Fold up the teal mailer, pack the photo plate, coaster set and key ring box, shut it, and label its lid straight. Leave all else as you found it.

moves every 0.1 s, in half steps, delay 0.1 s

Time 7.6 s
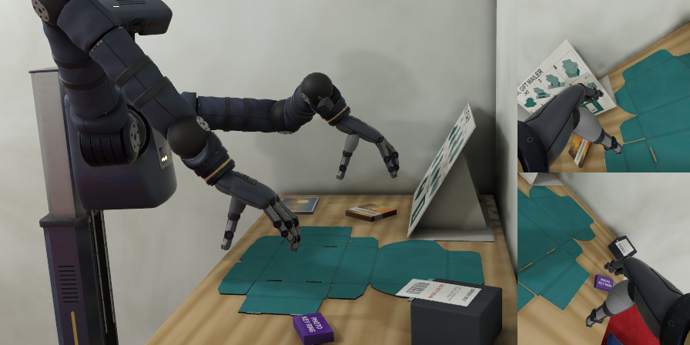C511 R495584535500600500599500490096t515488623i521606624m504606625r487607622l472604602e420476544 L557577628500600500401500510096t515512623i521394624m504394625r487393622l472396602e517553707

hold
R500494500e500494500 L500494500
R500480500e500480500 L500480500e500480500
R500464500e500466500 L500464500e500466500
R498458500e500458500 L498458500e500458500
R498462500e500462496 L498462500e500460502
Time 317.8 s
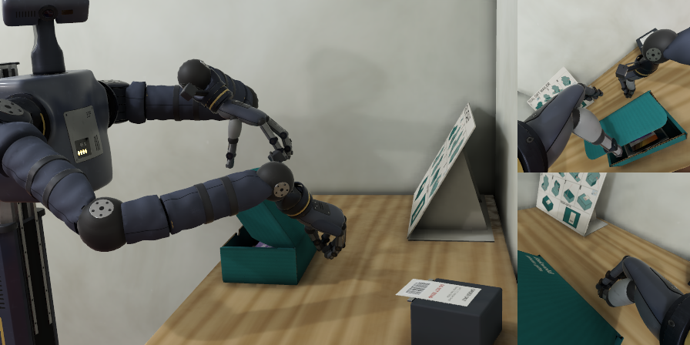C511 R527604586495588547600500510000t513542623i522549625m504551625r487551622l473553609e429572537 L496561606513599496405514527096t515514622i521393624m504392625r487389620l472391599e487540690

hold
hold
R496500504500498500500 L496502500t500495501i500505501m500503500r500504500l500502501
R491500509500496500500 L492502501500500498500t500492501i500508501m500505500r500506500l500504502e500488502
R489500509500496500500 L490504501m500505500r500506500e500482504
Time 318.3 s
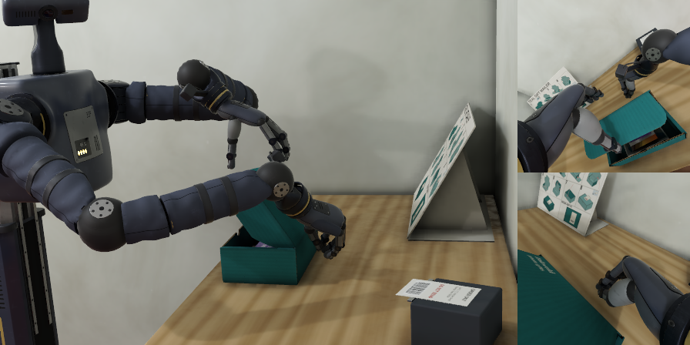C511 R526604587495588547599500511000t513542623i522549625m504551625r487551622l473553609e429572537 L495561607513599496405514526096t515509624i521398625m504395625r487396621l473400604e487540690

R489500509500496500500 L492504503500500496500t500494500i500506500m500505500r500506500l500503501e500482504
R489502509500496500500 L492504503m500505500r500506500e500484504
R491500509500496500500 L492502503t500495500i500505500m500505500r500506500l499501501e500484504
R491498509500494500500 L492502503498500498500m500505500r500504500e501490506
R489500509 L492506503i500501500m500501500
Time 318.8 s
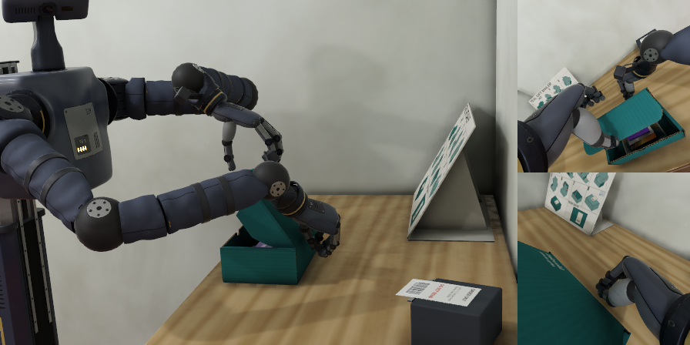C511 R523604589493588547599500515000t513542623i522549625m504551625r487551622l473553609e428572536 L493562607516599496405516526080t515500624i521407625m504404625r487405621l473406608e487535691

R495498507500498500500 Li500501500m500503500
R498500502 L498500500
hold
Lm500501500
hold
L500512500
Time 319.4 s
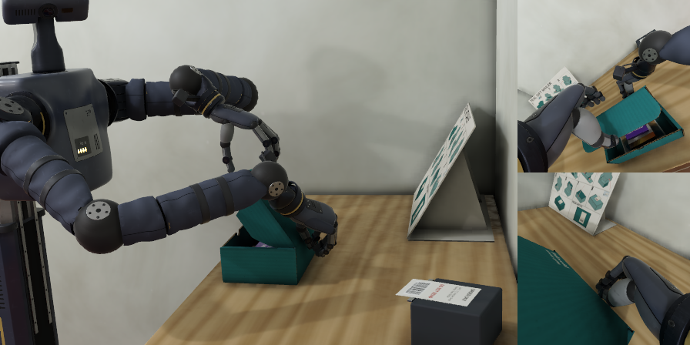C511 R522604590492588546599500516000t513542623i522549625m504551625r487551622l473553609e427573536 L493563607516599495405517526076t515499624i521408625m504407625r488406621l472406607e487536691

L500524500
L500528500
L500528500500500498500
L496526502
L492526503500500498500
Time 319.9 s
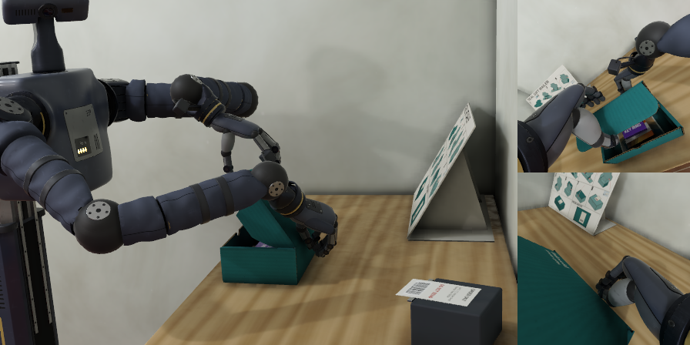C511 R522604590492588546599500516000t513542623i522549625m504551625r487551622l473553609e427573536 L493568607517598495405518526076t515499624i521408625m504407625r488406621l472406607e487539692

L486524503499500494500
L480522506499500492500
L476524506497500492500
L474524506497500490500
L478524506497502490500i500500501
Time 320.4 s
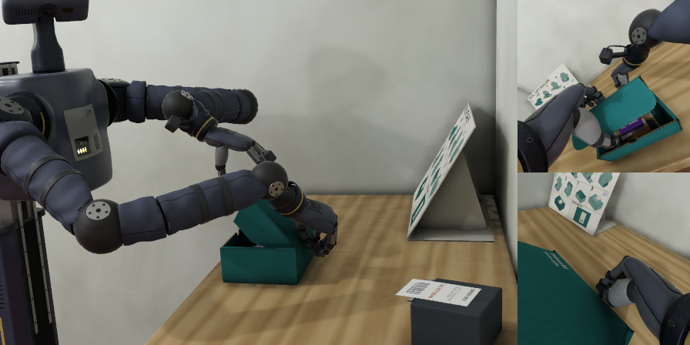C511 R522604590492588546599500516000t513542623i522549625m504551625r487551622l473553609e427573536 L489575608522597494406523526076t515499624i521408625m504407625r488406621l472406607e486543692

L482524506497500490500
L484526505497500490500
L482526504499500492500e499508492
L484526505499500492500
L486522505497500492500m500501500
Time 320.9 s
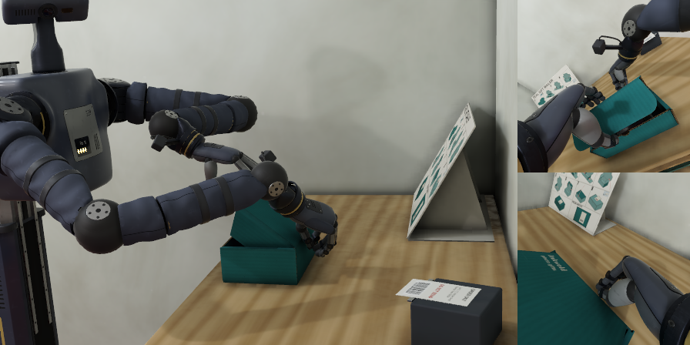C511 R522604590492588546599500516000t513542623i522549625m504551625r487551622l473553609e427573536 L484582610531595491409532526077t515499624i521407626m504407625r488406621l472406607e486547691

L490514503497500494500i501501499
L496506500500500498500
hold
Rt500501500 Li500501500
L500500500500500500500
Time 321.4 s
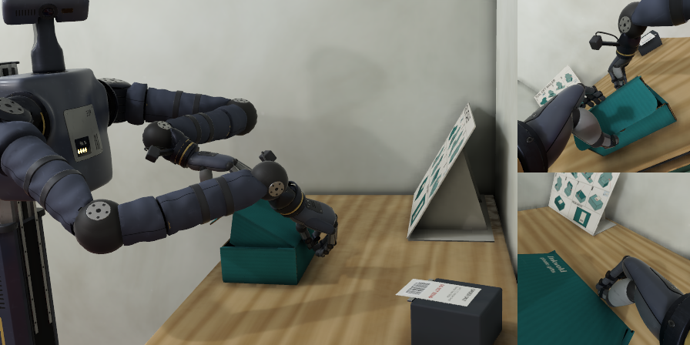C511 R522604590492588546599500516000t513542623i522549625m504551625r487551622l473553609e427573536 L482585610535593490410537525077t515499624i522407625m504407625r488406621l472406607e486549690

Rt500501499 L504506500497500492500
L510512497495500486500
L512516497494500482500
L514516497496500482500
L516516495497500486500i499501500
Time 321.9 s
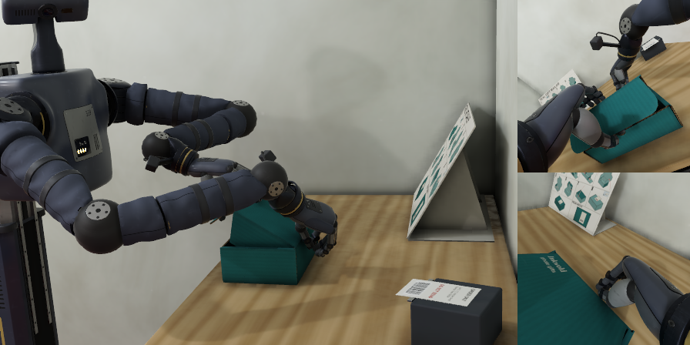C511 R522604590492588546599500516000t512541623i522549625m504551625r487551622l473553609e427573536 L485587610545588487415547524077t515499624i522407625m504407625r488406621l472406607e485550690

L516514495497500492500t500499501i499501501
L518514496
Rt500502500 L520512496500500502500t500497501i500502501m500502500e501496506
L522512496503500506500i500501500m500501500r500503500l500502501e503490508
L522510494503500510500t500491501i500504500m500503500r500506500l500505502
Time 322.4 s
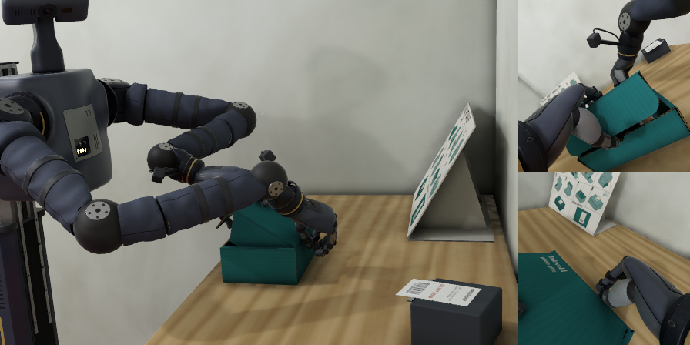C511 R522604590492588546599500516000t512541623i522549625m504551625r487551622l473553609e427573536 L489590608549586486417551524081t515502624i521406626m504406625r488407621l472406607e485551690

L522510494503500512500t500483501i500509501m500505500
L522510494503500514500t501476500i500513501m500508500r500503501
L516510497t501479500i500512501r500504501
Lt500486501i500510501m500506501
Lt500494501i500507501m500504501r500502500
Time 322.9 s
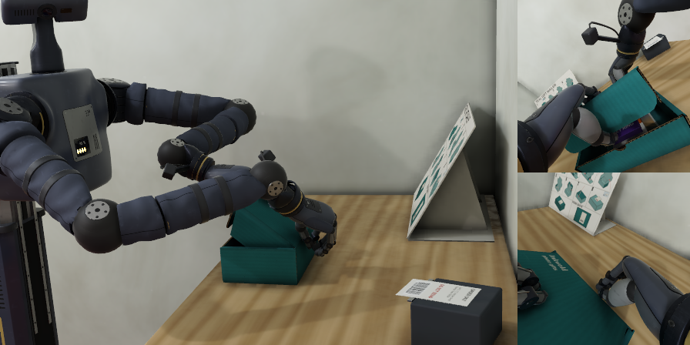C511 R522603590492588546599500516000t512542623i522549625m504551625r487551622l473553609e428573536 L493590607545589487415546524072t515494625i521407625m504407624r487408621l472411609e485550692

Lt500498501i500505501m500503501
Lt500499500i500504501
hold
Lt500492500i500509501m500506500r500504501
Lt500484500i500512501m500508500
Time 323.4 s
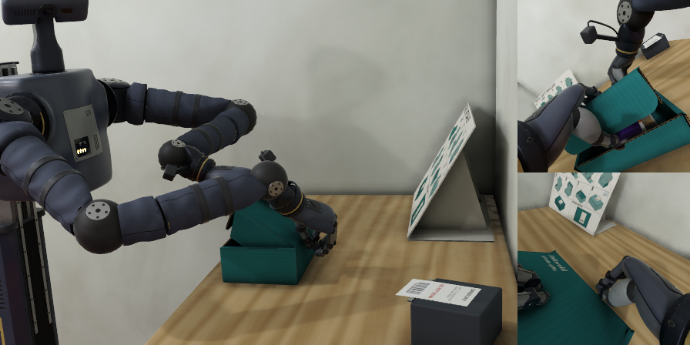C511 R522604590492588546599500516000t512541623i522549625m504551625r487551622l473553609e428573536 L493591607544589488414546524078t515499625i521406626m504406625r487408621l472411609e485550692

hold
L504508500503500514500t500488500i500509500
L506508499508500525500t500493500i500508500m500505500r500502500
L508510499509500531500t500497501i500505501m500503501
L508512499509500531500t500499500i500502501m500501501
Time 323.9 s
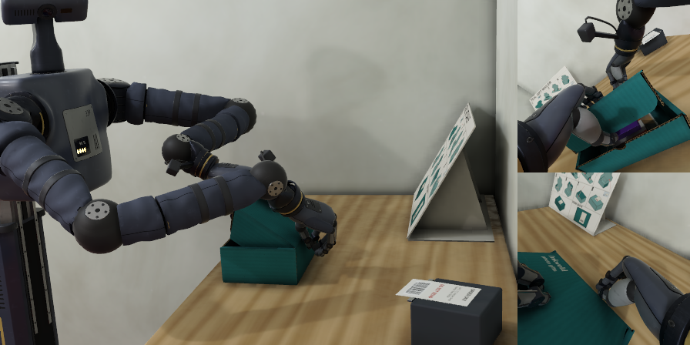C511 R522604590492588546599500516000t512542623i522549625m504551625r487551622l473553609e428573536 L494591607536593490411537526070t515494625i521409625m504409625r487410622l472411609e485549692

L506508499506500522500t500502500r500501500
Rt501502500 Li500500499
L502504500
Rt501502499 Lt500497500i500502500r500501500
Lt500498500i500501501
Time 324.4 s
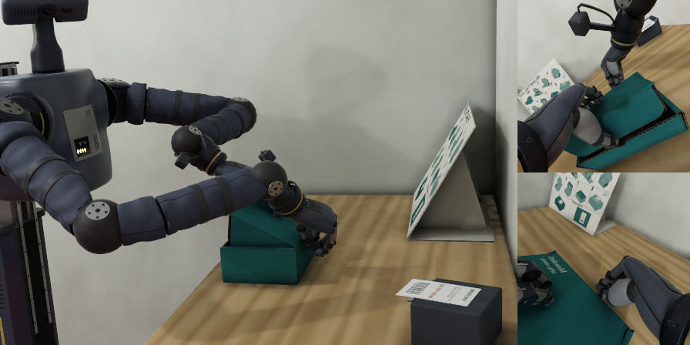C511 R522604590492588546599500516000t513541624i522549625m504551625r487551622l473553609e427573536 L494592607525597493407526527076t515499625i521408625m504408625r487410622l472411609e485549694

L502504500i500500501m501500500
L500508500t500498500
L500510500500498502500t500496500i500501500
L502510500500498504500t500492501i500504500m500502500r500501500
L502512500
L500512500502500504500t501492501i500503500
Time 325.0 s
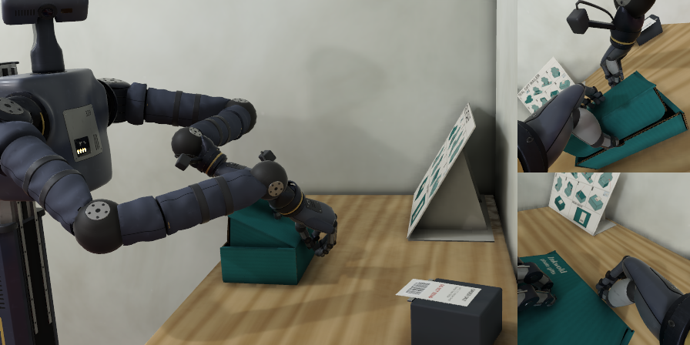C511 R522604590492588546599500516000t513541623i522549625m504551625r487551622l473553609e427573536 L494593607524597493407525526078t514500624i521408625m505407625r487411621l472411609e485549693

L500510500t501495500i500501500r500501500
Lt501497500m499501500
Lt500498500i500500501
Lt500499500i500499500
Lm500500501
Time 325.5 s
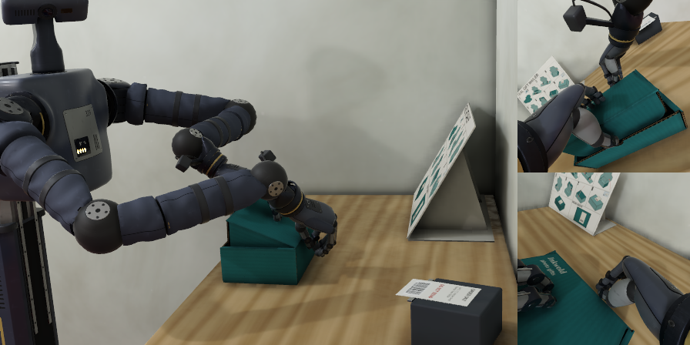C511 R522604590492588546599500516000t513541623i522549625m504551625r487551622l473553609e428573536 L494594607524597494407524526077t515500624i521408625m504407625r487412621l472411609e485550693

hold
Lt501496501
L500506502500500504500t501497500
L496506502t500499500
L492508503501500506500t500501500i500499500m500499500r500499500l500499500e500498500
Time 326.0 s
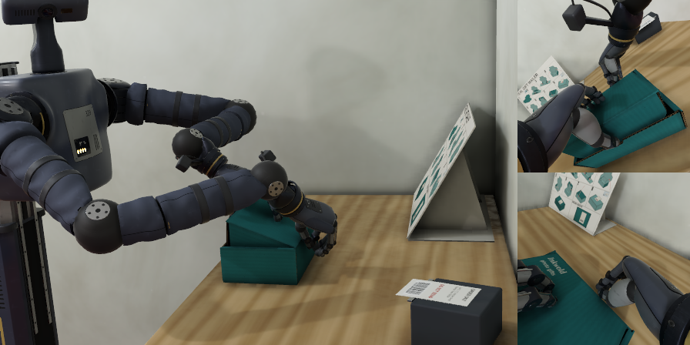C511 R522604590492588546599500516000t513541623i522549625m504551625r487551622l473553609e428573536 L494594607523597494406524526080t515502624i521407625m504406625r487412621l472411609e485550693

L490508503503500506500t500502500i500497500m500498500r500497500l500497499
L488506505503500506500t500501500i500499500m500501500r500499500l500499500
L484508505503500508500t500502500i500499500m499500500r500498500l500498499
L484510505503500508500t500504500i500497500m500498500r500494500l500494498
L484510503501500508500t500505500i500497501m500496500r500490500l500490496
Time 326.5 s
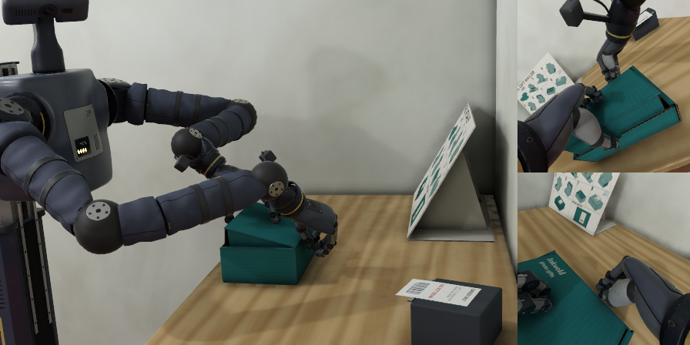C511 R522604590492588546599500516000t513541623i522549625m504551625r487551622l473553609e428573536 L491596608519598495405519526086t515504624i521403625m504401625r487409621l472409609e485550693

L484510503501500508500t500502500i500496500r500491500
L488510503503500506500t500502500i500498500m500499501r500494500l500495498
L490510503503500506500t500501500i500499500
L490510503m500503501
L492512503501500506500
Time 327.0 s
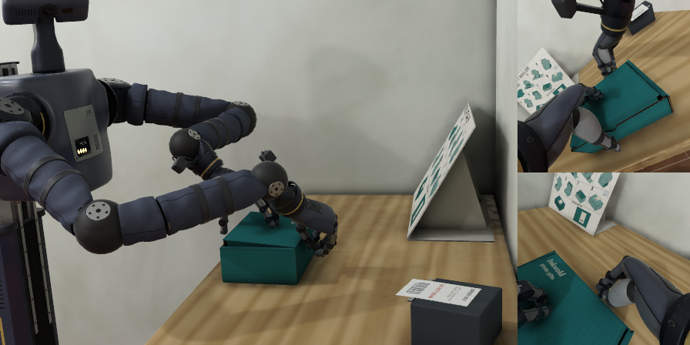C511 R522604590492588546599500516000t513541623i522549625m504551625r487551622l473553609e427573536 L488598609514599497405514526096t515509624i521396625m504393625r487398622l472399604e485551693

L494512501i500502501m500506501
L494512501503500506500m500507501
L494508501m500507501
Lm500509501
hold
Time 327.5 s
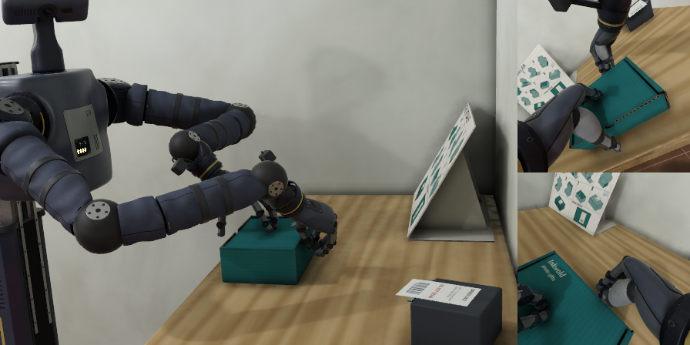C511 R522604590492588546599500516000t513541623i522549625m504551625r487551622l473553609e427573536 L487599609512599497404512526096t515509624i521397625m504392624r487398622l472398604e485552693

Lm501511501
L496504500m501512502
L496486500i500502500
L496464502t500499500i500501500m500507501e506476503
L505448512m499500500e507464513
L514446525498500498500t500498500i500501500m500498499r500503500
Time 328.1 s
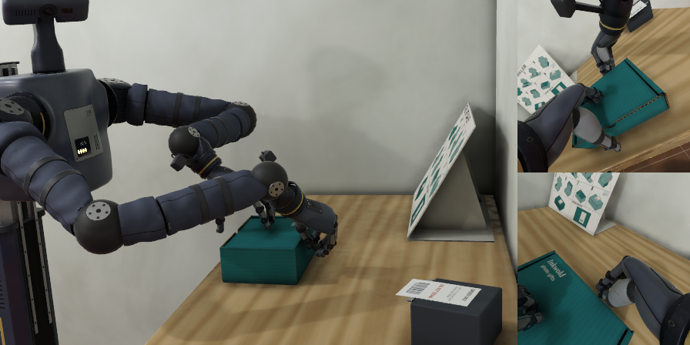C511 R522604590492588546599500516000t513541623i522549625m504551625r487551622l473553609e427573536 L487596609511599498404511527093t515509624i521399625m504403626r487398622l472398604e485550693

L529454554497500494500t500498500i500502500l500502501
L546462582497500494500t500496500i500505500m500502500r500504500l500501500
L555466593497500492500t500492501i500503500r500503500l500503502
L555466595497500492500t500496500i500503500m500504500r500503500l500498499e468472613
L553466594499500492500t500493501i500503501m500502500r500503500l500504502e460472612
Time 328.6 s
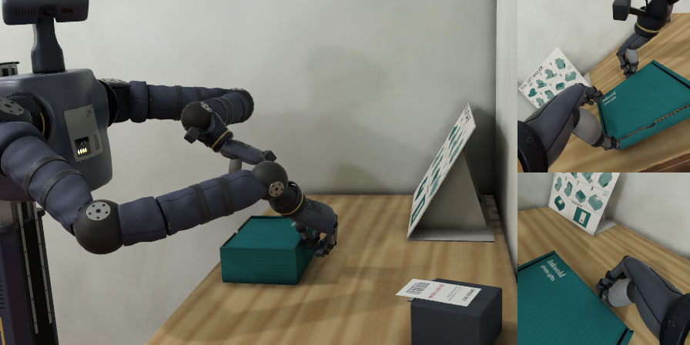C511 R522604590492588546599500516000t513541623i522549625m504551625r487551622l473553609e427573536 L496584625515599496405516526085t515503624i521403625m504403625r487402622l472400604e483543713

L548468586499500492500t501486501i500508501m500504500e455478601
L529480554t500501500i500501500m500501500
Ll500502501
hold
hold
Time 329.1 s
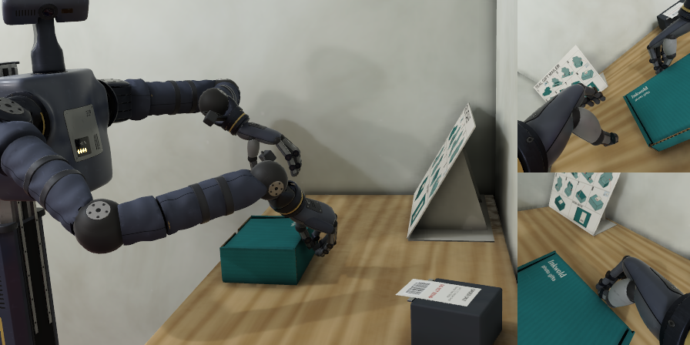C511 R522604590492588546599500516000t513541623i522549625m504551625r487551622l473553609e427573536 L506578643520598494406521526077t515498625i521407626m504406625r487405622l472404606e475538733

L500500500
hold
L500500502
L500500502
hold
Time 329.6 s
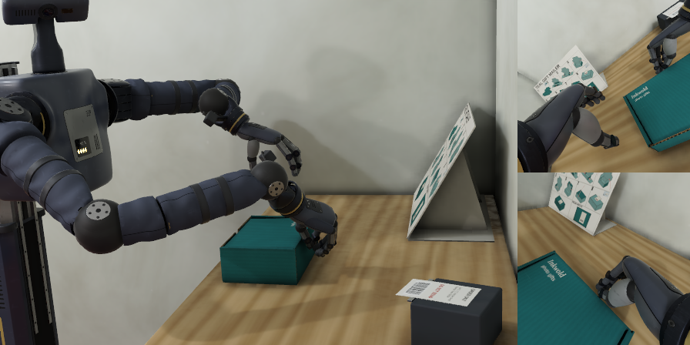C511 R522604590492588546599500516000t513541623i522549625m504551625r487551622l473553609e427573536 L506578643520598495406521526080t515501625i521406626m504406625r487405622l472405607e475539733

L500500500
hold
hold
R509482489 L529506511t500503500i500497500m500497500r500497500l500497499
R518464476 L556510523500500502500t500505500i500495500m500495500r500496500l500496498
R520460472498504500500 L569512530t500505500i500495500m500494500r500495500l500496498
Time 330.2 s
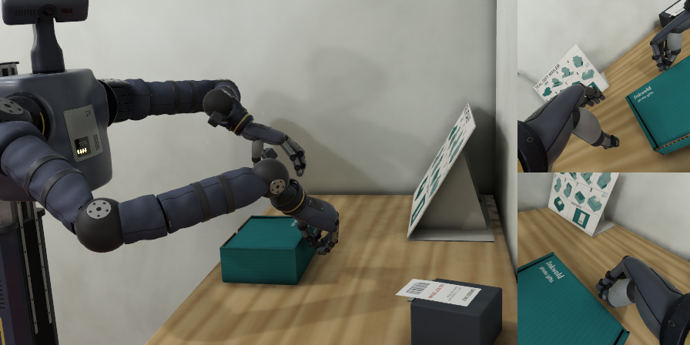C511 R523601588492588547599500516000t513541623i522549625m504551625r487551622l473553609e428572536 L510579644520598495406521526084t515503625i521404626m504404625r487403622l472403606e474539734

R513464471498512500500 L569512530500500502500t500504500i500497500r500496500l500497498
R503468470496522500500t500501500i500503501m500500499r500501500l500501500 L567510528t500504499i500496499m500496500r500495500l499495497
R495472468494530503500t500497501i500506501m500504500r500504500l500504500 L567510528500500502500t501504499i500496499m500496500r500495500l499494497
R491474469494534503500t500495501i500506500m500506500r500506500l500506500e483484471 L565510528t501504499i500495499m500495500r500495500l499494497e497494506
R493474469494536503500t500494501i500507500l500505500 L563510526
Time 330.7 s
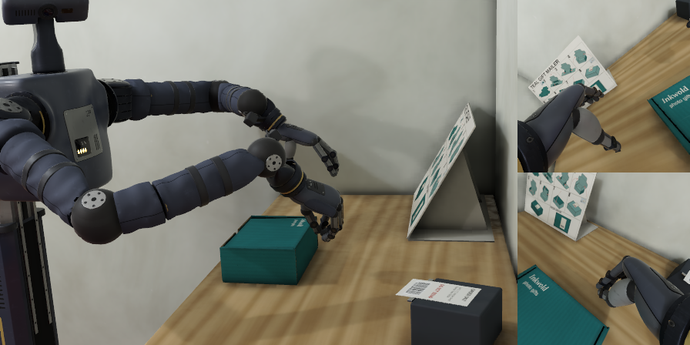C511 R525592580499590544600502498000t512540623i521552626m504553625r487554622l473556609e428567532 L529582652517598495405518526096t515510624i521396625m504397625r487395622l472399604e471540738

R493474469494536503500i500508500m500504500r500504500l500504500 L540506516500500500500
R493474469492536503500t501497500i500505500m500503500r500503500l500503500
R493474469492534503500
R493474469494534503500t501498500i500501499m500502500r500502500l500502500
R493474469494536503500t501498500m500502500
